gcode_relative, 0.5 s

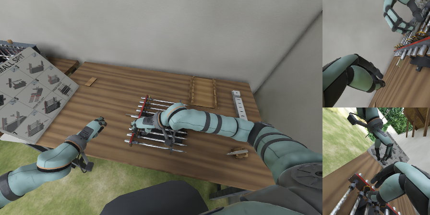R 381 -8 123, 13 26 -96, 41 86 29, 18, tips 12 24 105, 18 54 105, 3 54 106. L 438 136 138, 60 -16 -78, -57 60 -56, 3, tips 13 -31 105, 18 -47 105, 3 -47 105. Base. Camera 109 -21 614, 60 -17 -78, -25 -97 2

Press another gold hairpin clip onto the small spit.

T1 G91 G1 X-1.0 Y-0.9 Z-5.5 A0.8 B-0.1 C0.0 S18.2
T2 G91 G1 X0.0 Y0.0 Z0.0 A0.0 B0.0 C0.0 S3.3
